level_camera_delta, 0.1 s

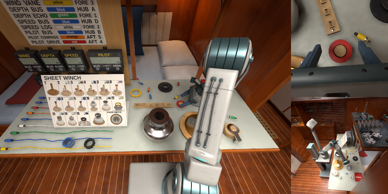R 237 594 522, -60 79 15, 24 0 97, 80. Base. Head -1 47. Camera 647, 0 73 68, 100 0 0

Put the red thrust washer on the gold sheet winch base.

R501519500500500500500 B500500500
